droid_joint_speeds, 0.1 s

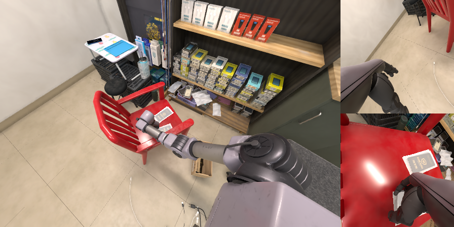R joints 31 -1 47 -8 -80 75, 533 -258 338, -22 48 -85, 22 -82 -52, 25, tips 15 19 124, 23 73 126, 5 44 74, -11 40 66, -27 38 60. L joints -20 12 139 0 -89 1, 319 329 527, -12 19 -97, -99 4 13, 96, tips 15 12 123, 26 -105 124, 5 -106 125, -16 -106 122, -40 -102 103. Torso joints 109. Base. Head -54 59. Camera 200 -56 1207, 30 -42 -85, -81 -58 0

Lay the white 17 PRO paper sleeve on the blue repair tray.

[0.05, -0.03, -0.06, 0.01, 0.02, -0.11, 0.74, 0.000, 0.000, 0.000, -0.001, 0.000, -0.013, 0.000, 0.000, 0.000, 0.000, 0.000, 0.000, 0.000, 0.000, 0.000, 0.01, -0.02, 0.00, -0.01, 0.00, -0.02, 0.00, 0.000, 0.000, 0.000, 0.000, 0.000, 0.000, 0.000, 0.000, 0.000, 0.000, 0.000, 0.000, 0.000, 0.000, 0.000, 0.000, 0.000, 0.000, 0.00, 0.00, 0.00]
